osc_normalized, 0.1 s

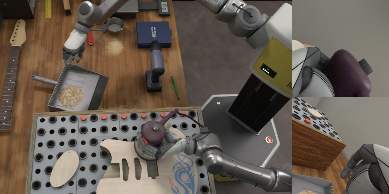R 616 -700 192, 30 6 -95, 93 20 31, 20, tips 16 26 122, 17 76 123, 7 47 80, -11 44 71. L 699 -239 332, 3 -100 0, -100 -3 0, 26, tips 14 -23 132, 24 -70 134, 7 -61 134, -10 -80 130. Camera 1065 -9 1342, -41 -27 -87, -65 76 7

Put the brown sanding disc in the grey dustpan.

[0.000, 0.000, 0.000, 0.000, 0.000, 0.000, 0.62, 0.000, 0.000, 0.000, 0.000, 0.000, 0.000, 0.000, 0.000, 0.000, 0.000, 0.000, 0.000, 0.001, 0.002, -0.004, 0.000, 0.000, 0.000, 0.72, 0.005, 0.023, 0.004, -0.001, -0.016, 0.002, 0.001, -0.011, 0.005, 0.000, -0.006, 0.000]
